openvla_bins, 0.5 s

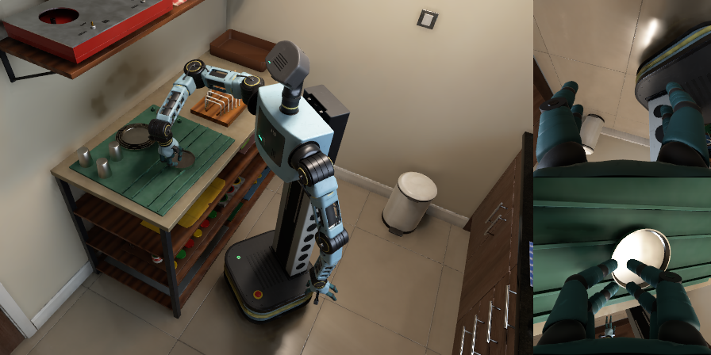R -401 -79 1721, 4 49 87, 48 -77 42, 11, tips 19 -13 131, 19 14 131, -19 13 131, -19 -13 131. L 249 525 1827, 16 54 83, -95 -14 28, 112, tips 19 66 131, 19 -66 131, -19 -66 131, -19 66 131. Base. Camera 2128, 10 -69 -72

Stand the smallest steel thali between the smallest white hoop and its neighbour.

126 130 128 132 129 128 23 128 128 128 128 128 128 128 128 128 128 128 128 128 128 128 128 128 128 255 128 128 128 128 128 128 128 128 128 128 128 128 128 128 128
